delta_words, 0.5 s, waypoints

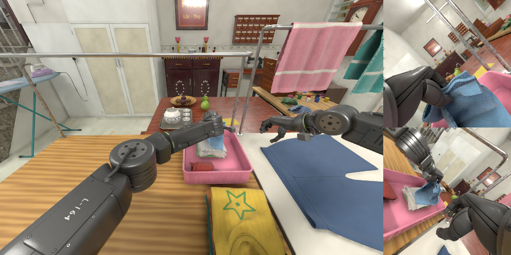R 292 312 438, -14 95 27, -45 -31 84, 35, tips 13 16 104, 18 63 105, 3 64 105, -10 63 102, -24 65 92. L 105 357 606, 4 84 54, -6 55 -84, 4, tips 10 -28 105, 18 -45 106, 4 -44 107, -11 -42 103, -24 -40 92. Base. Head 0 32. Camera 1290, 0 53 85, 100 0 0

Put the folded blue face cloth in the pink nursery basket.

R right 0 close 1t500499500i500501500m500500500r500500500l500500500 L left 6 down 20 near 25 tipnear 2 cw 2 close 4t507464482i497522489m500513493r501505497l500500500 B500500500 E500500
